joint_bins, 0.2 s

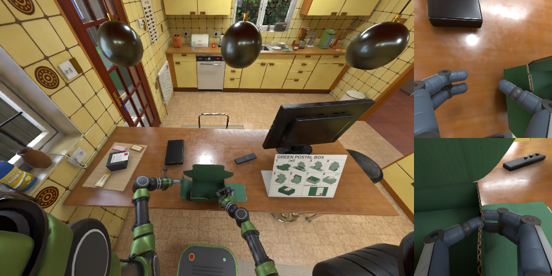R joints -16 -19 89 79 -27 20, 488 -86 35, 87 1 -50, 2 -100 1, 0, tips 0 -6 128, 12 7 130, -12 8 130. L joints 24 -7 98 60 -90 51, 502 242 87, 55 -21 -81, -10 -98 18, 47, tips 0 32 129, 12 -31 130, -12 -31 130. Torso joints 752. Base. Camera 110 6 927, 68 4 -74, 6 -100 0

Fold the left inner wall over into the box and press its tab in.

128 128 128 128 128 128 0 128 128 128 128 128 128 128 128 128 117 130 120 142 128 126 95 128 128 128 128 128 128 128 128 128 128 128 128 128
